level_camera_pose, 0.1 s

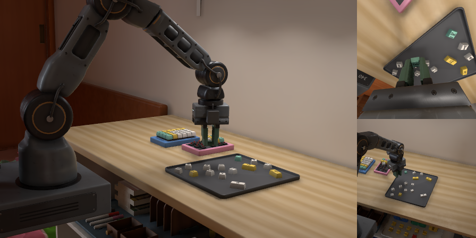R 93 331 1288, 1 100 0, 99 -1 11, 17. Base. Camera 407, 0 21 98, 100 -2 0
R523583572501600500599499511017 B500500500

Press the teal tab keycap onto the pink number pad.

R525583586500600501598500479014
